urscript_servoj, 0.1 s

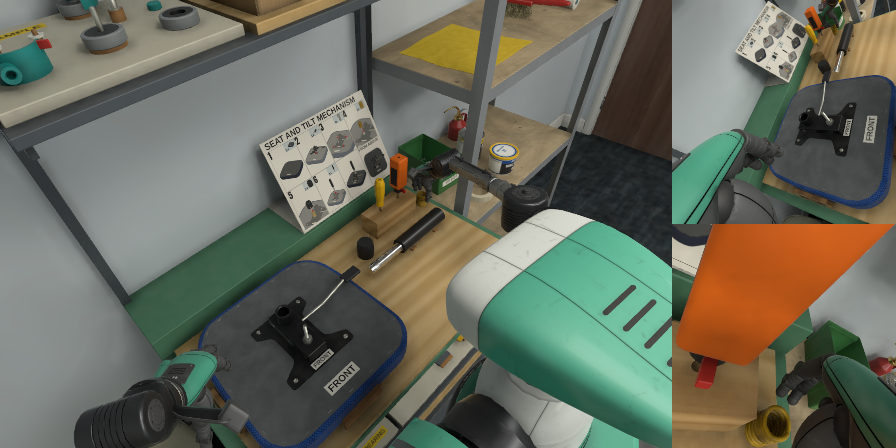R joints 79 45 -82 27 82 -42 10, 647 -572 68, -1 0 -100, 90 -43 -1, 54, tips 15 12 124, 23 81 126, 6 81 125, -10 40 66, -21 40 60. L joints 95 96 -50 116 121 -89 -16, 343 338 418, 1 0 -100, -70 71 -1, 96, tips 15 12 123, 21 -106 124, 4 -106 125, -13 -107 122, -28 -104 102. Torso joints 271. Base. Camera -8 368 1027, 55 -46 -69, -69 -72 -8
servoj([1.3717, 0.7934, -1.4226, 0.4757, 1.4227, -0.7307, 0.1750]) # right
rq_move(112) # right
set_thumb([0.015, 0.012, 0.124]) # right
set_index([0.023, 0.081, 0.126]) # right
set_middle([0.006, 0.081, 0.125]) # right
set_ring([-0.010, 0.040, 0.066]) # right
set_little([-0.021, 0.040, 0.060]) # right
servoj([1.6656, 1.6733, -0.8760, 2.0179, 2.1151, -1.5571, -0.2761]) # left
rq_move(0) # left
set_thumb([0.015, 0.012, 0.123]) # left
set_index([0.021, -0.106, 0.124]) # left
set_middle([0.004, -0.106, 0.125]) # left
set_ring([-0.013, -0.107, 0.122]) # left
set_little([-0.028, -0.104, 0.102]) # left
set_torso([0.271])
set_base([0.000, 0.000, 0.0000])

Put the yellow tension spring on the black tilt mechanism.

servoj([1.3514, 0.7710, -1.4105, 0.4381, 1.4328, -0.7100, 0.1526]) # right
rq_move(111) # right
set_ring([-0.010, 0.041, 0.067]) # right
set_base([0.000, 0.000, 0.0001])
